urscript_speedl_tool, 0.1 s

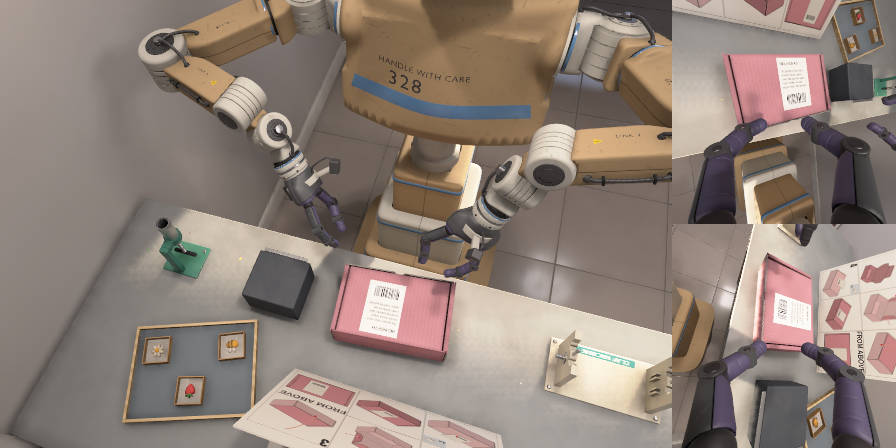R -78 879 464, 46 71 -53, -20 -50 -84, 40, tips 0 -29 146, 0 28 147. L 111 879 388, -50 85 -19, -84 -42 34, 39, tips 0 28 146, 0 -28 147. Base. Camera 1060, -8 87 48, 100 9 0

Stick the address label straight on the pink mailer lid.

speedl(in_tool([0.004, -0.001, 0.000, 0.00, 0.00, 0.00]), a=5) # right
rq_move(174) # right
set_thumb([0.000, 0.000, 0.000]) # right
set_index([0.000, 0.000, 0.000]) # right
speedl(in_tool([-0.003, -0.018, -0.031, 0.00, 0.00, 0.00]), a=5) # left
rq_move(175) # left
set_thumb([0.000, 0.000, 0.000]) # left
set_index([0.000, 0.000, 0.000]) # left
set_base([0.000, 0.000, 0.00])
